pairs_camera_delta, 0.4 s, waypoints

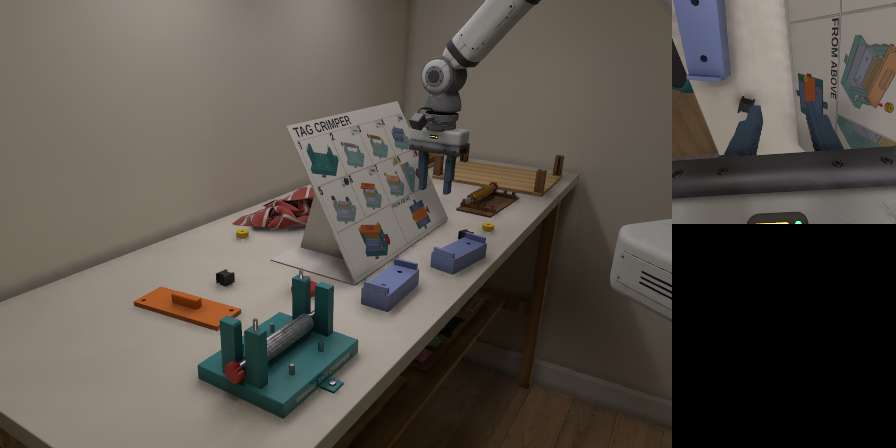R 206 -79 1167, -2 94 33, -82 -21 53, 44. Base. Camera 437, 2 -94 -34

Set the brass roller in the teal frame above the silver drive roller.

position x=+76 y=-34 z=+131 rotation rx=+0.4 ry=+0.6 rz=+0.0
